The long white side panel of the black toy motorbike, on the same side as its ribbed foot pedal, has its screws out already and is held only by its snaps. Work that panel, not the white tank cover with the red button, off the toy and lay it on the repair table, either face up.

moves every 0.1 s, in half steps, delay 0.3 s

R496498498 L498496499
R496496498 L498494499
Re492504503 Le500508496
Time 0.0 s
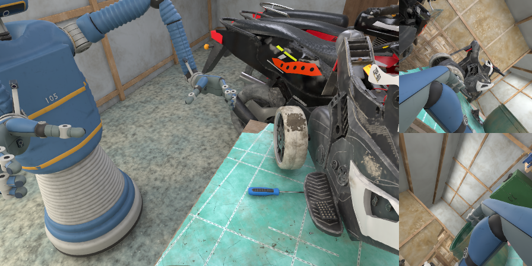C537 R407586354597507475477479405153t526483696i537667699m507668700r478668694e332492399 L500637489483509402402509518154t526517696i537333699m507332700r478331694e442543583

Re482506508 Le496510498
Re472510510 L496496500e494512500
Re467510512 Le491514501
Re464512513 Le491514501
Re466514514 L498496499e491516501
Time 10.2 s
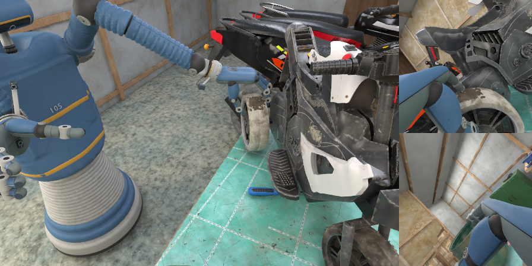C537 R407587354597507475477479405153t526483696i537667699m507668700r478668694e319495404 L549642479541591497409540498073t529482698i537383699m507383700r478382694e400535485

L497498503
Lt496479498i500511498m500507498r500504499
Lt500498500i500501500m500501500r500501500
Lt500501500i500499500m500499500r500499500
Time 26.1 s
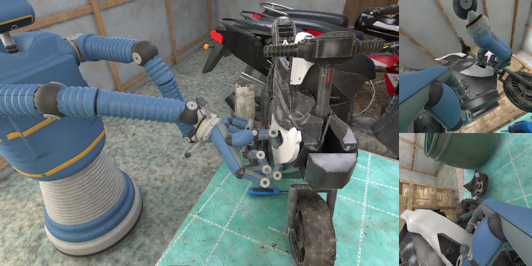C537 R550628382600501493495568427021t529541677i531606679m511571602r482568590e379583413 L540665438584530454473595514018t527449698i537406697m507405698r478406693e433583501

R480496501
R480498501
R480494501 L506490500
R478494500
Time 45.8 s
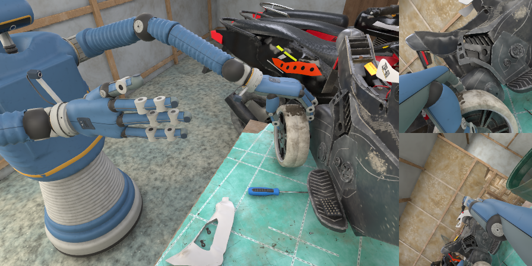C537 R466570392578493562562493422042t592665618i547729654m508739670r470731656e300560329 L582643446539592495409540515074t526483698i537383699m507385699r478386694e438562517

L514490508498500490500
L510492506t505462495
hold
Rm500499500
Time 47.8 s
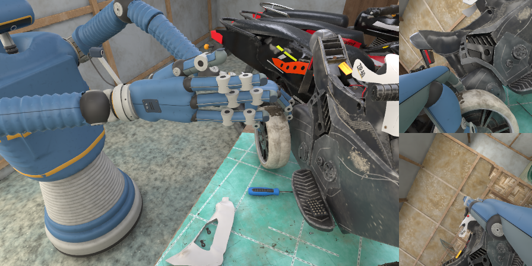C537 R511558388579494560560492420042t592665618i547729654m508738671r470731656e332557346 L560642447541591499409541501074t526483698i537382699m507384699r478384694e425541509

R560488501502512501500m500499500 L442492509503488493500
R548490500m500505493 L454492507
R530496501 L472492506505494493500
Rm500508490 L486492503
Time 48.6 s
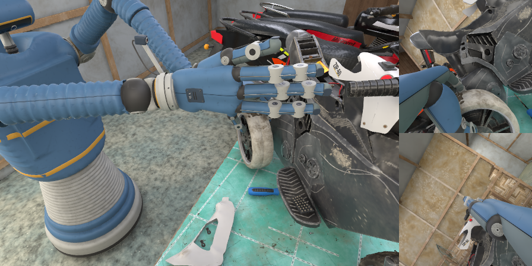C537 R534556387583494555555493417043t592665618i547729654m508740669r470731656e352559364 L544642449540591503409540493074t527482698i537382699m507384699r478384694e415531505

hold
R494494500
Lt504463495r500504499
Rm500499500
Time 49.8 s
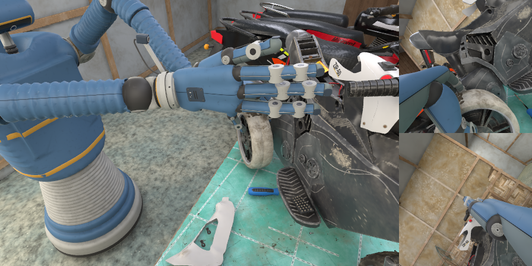C537 R537556389583494556555493417042t592665618i547729654m508738671r470731656e355560368 L544642449540591503409541493074t527482698i536382699m507384699r478384694e415531505

R540492502
R515492485
R493490471m500499500 Lt503464495i500520496
R477486460m500505493
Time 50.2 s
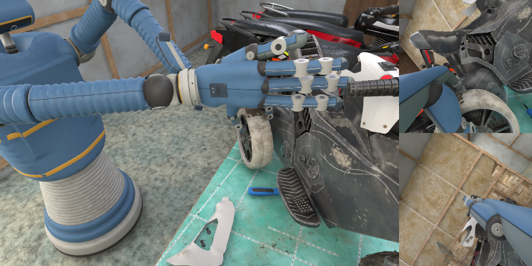C537 R548556393581495558557492418043t592665618i547729654m508740669r470731656e365569380 L544642449540591503409540493074t527483698i536382699m507384699r478384694e415531505

R475480461
R478480465 L496492500
R481480457m501510488
R482480454m501510487
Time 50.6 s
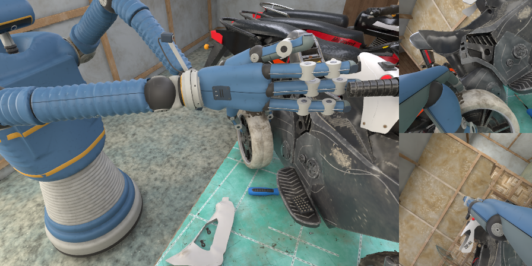C537 R547555387582494556556493417041t592665618i547729654m507736673r470731656e364569378 L544642448540591503409540493074t527483698i537382699m507384699r478384694e415531505

R484480455m501511486 L497492501
R485480457m501511484
R487484462499504497500m501511484 L497492503
R489490474m500508486 Lt501463495m501509496
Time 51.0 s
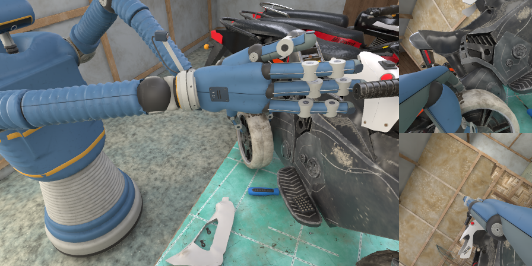C537 R546553382582494557557493418041t592665618i547729654m508737672r470731656e363569376 L544642449540591503409541492074t527483698i537382699m507384699r478384694e415531505

hold
Rm499510487 L496492500
R490492494m498507493
Rm498511486 Lt500462494i500521495m500510496
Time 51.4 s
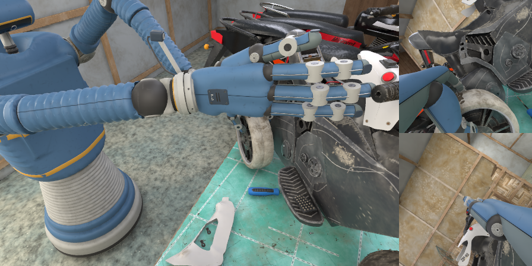C537 R545551376582494558557492418044t592665618i547729654m509743662r470731656e363572375 L544642448540591503409540492074t528483698i537382699m507384699r478385694e415531504

R479492493m498505495 L503492503
R462496497m498509489 L514492504503502493500
R448502496502506501500m499504497 L524492505501504492500t500460494i500522495
R435508499m500502499 L534492507502506490500t500457494m500510497
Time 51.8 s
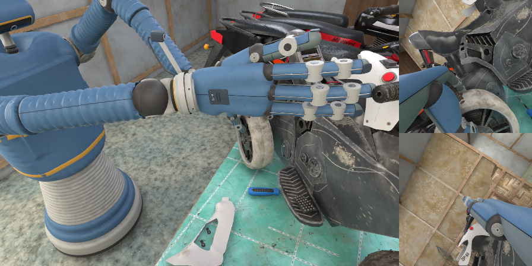C537 R545551377581494558557492418045t592665618i547729654m508745659r470731656e364572375 L544642448540591503409540492074t528483698i537382699m507384699r478385694e415531504

R421510513m501496507 L544492509502508490500
R408512518m501495507 L553492509502510490500
R394512515m501496506 L563492511502510490500
R389514512 L566492508502512490500
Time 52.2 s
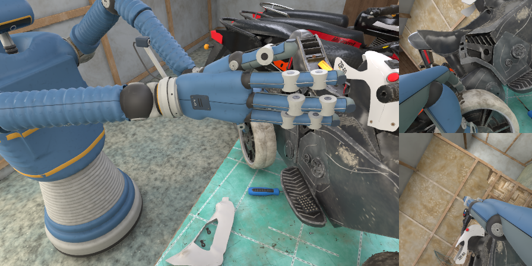C537 R534554375585493553552493415047t592665618i547729654m507749657r470731656e351561363 L549642448540592502408540494073t528483698i537383699m507385698r478386694e419533506

R385516506 L569492507500512489500t499459494
R384518502 L569492505500512489500
R384520498 L569492505500512489500t499460494i499520496m501509497
R386520494 L568492504500512489500
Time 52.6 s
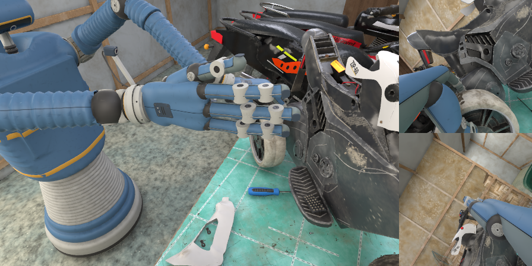C537 R516558376586493551551493414046t592665618i547729654m508745662r470731656e338555352 L559642449539592501408539500073t528483698i537383699m507385698r478386694e424538510

R387524490 L566492503498512488500
R390524489 L564492503498512488500t499461494
R401522489 L556492501498510488500
R413518490 L545492501498508488500
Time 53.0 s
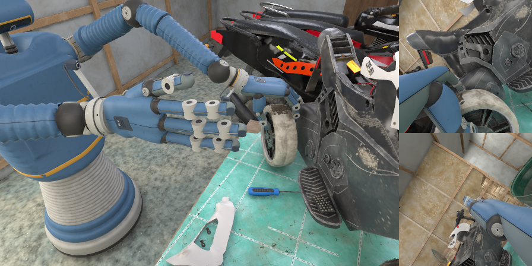C537 R491565373585494552552493415045t592665618i547729654m508745663r470731656e316555337 L572642449539592498408539507073t527483698i536383699m507385698r478386694e432549515

R432512491 L530492501
R447508493
R466502499 Lt498461495
hold
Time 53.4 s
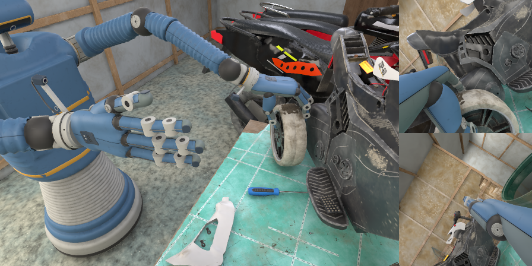C537 R474570370584494553553493415045t592665618i547729654m508745663r470731656e300559330 L580642449539592496409539511073t527483698i536383699m507385698r478386694e437558518

hold
L507492505
hold
hold
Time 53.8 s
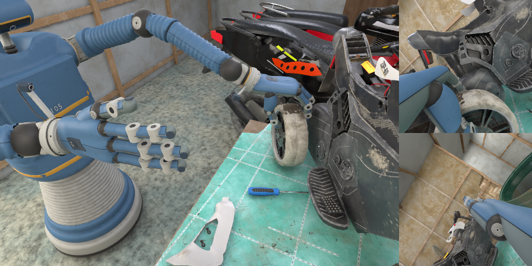C537 R470571370583494555554493416045t592665618i547729654m508745663r470731656e296561328 L580642449539592496409540511073t527484698i536383699m507385698r478386694e437558518

hold
R500496504
L506492502t498460494i500520496
hold
hold
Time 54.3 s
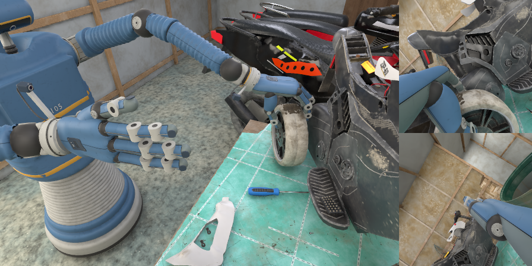C537 R470570370583494555555493417045t592665618i547729654m508745663r470731656e296562328 L580642449539592495409540510073t527484698i536383699m507385698r478386694e437558518

R498496504 Lt498468496i500516497m500507497
Lt499488499i500506499m500503499r500501500
Lt500501500i500499500m500499500r500499500
L505492504t500501500i500498500m500498500r500498500
Lt500501500i500496500m500496500r500496500
Lt499500500i500495500m500495500r500495500
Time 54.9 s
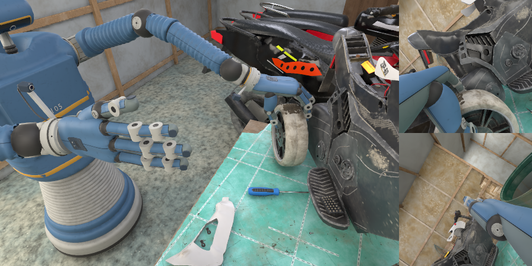C537 R470571370583494555555493417045t592665618i547729654m508745663r470731656e296562328 L580642449540592495409540510075t527485698i537383699m507385698r478386694e437558517

Lt499500500i500488500m500486501r500485500
Lt499497500r500486500
Lt499494501i500492501m500491501r500490500
Lt499492500
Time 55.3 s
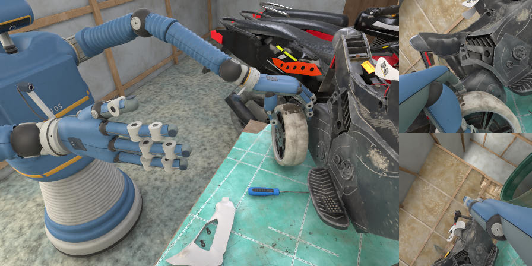C537 R470571370583494555555493417045t592665618i547729654m508745663r470731656e296562328 L581641449543590495410543511087t527492698i537378699m507380698r478381694e436558516

L496500505t499491500i500499500
L489474506t498490500m500499500
L478440506t498489500e490472502
L461412510t498489500e480438507
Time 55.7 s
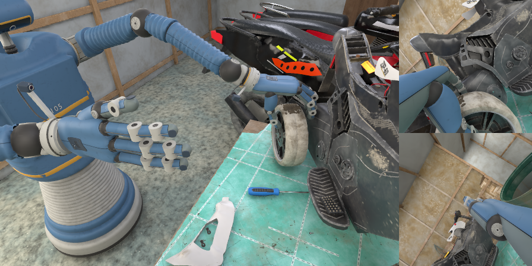C537 R470570370583494555555493417045t592665618i547729654m508745663r470731656e296562328 L581641449543590495410543511098t527492698i537368700m507369700r478368694e436558516

L444406514t499490500e473422513
R497496503 L428420522t500496500e465414518
L416436530t501502500e457414519
L407452535t501502500e453416520
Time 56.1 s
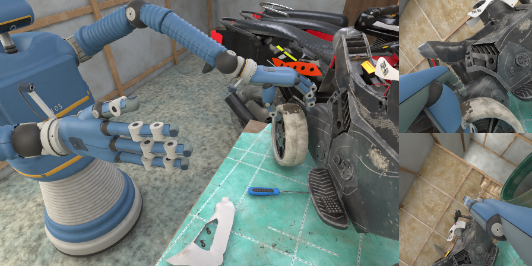C537 R471570370583494556555493417045t592665618i547729654m508745663r470731656e296562328 L578630450544590495411544511088t525482698i537368699m507368700r478368694e433549517

L403462540
L400470543
L398478549
L399486551
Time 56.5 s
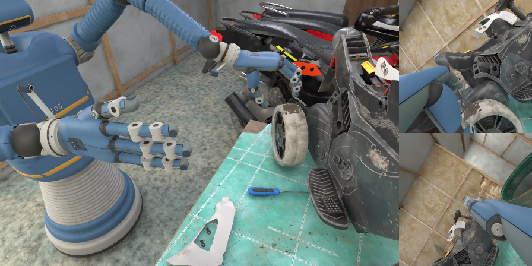C537 R470571370583494556555493417045t592665618i547729654m508745663r470731656e296562328 L563618455545589494412546511088t526482698i537368699m507368700r478368694e422527520

L401492552
L408498549
L419500544
L433502537
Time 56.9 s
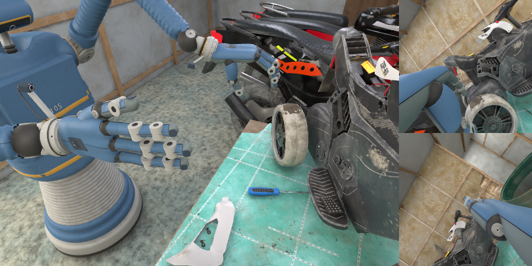C537 R470570370583494556555493417045t592665618i547729654m508745663r470731656e297562328 L545612462547588494412547511088t526482698i537368699m507368700r478368694e411511528

L444504531
L463504521
L482504512502500505500
hold
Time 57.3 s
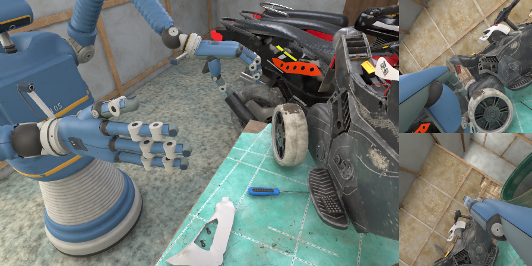C537 R470570370583494556555493417045t592665618i547729654m508745663r470731656e297562328 L531611469546589494412546511088t526482698i537368699m507368700r478368694e404502537

hold
hold
hold
hold
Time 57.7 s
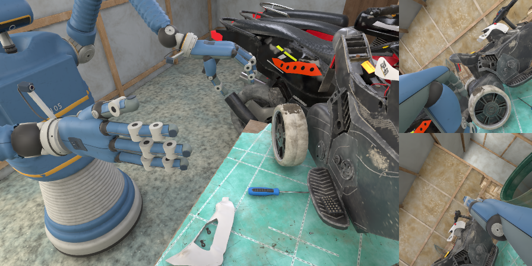C537 R471571370583494555555493417045t592665618i547729654m508745663r470731656e297562328 L527612470544590495411544512088t526482698i537368699m507368700r478368694e401500538

L498500506
L499500508
hold
hold
hold
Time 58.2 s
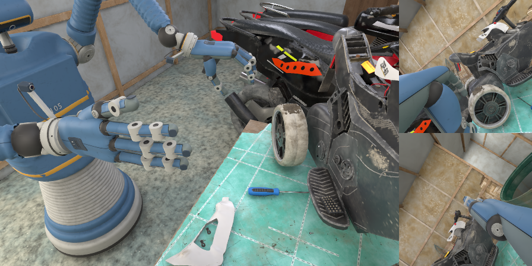C537 R470571370583494555555493417045t592665618i547729654m508745663r470731656e297562328 L527612471543590495411544512088t526482698i537368699m507368700r478368694e401500538

hold
hold
hold
hold
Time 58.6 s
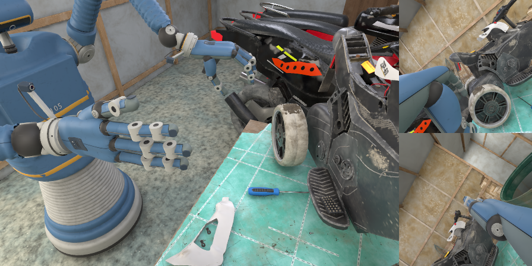C537 R470571370583494555555493417045t592665618i547729654m508745663r470731656e297562328 L527612471543590495411544512088t526482698i537368699m507368700r478368694e401500538

hold
hold
hold
hold
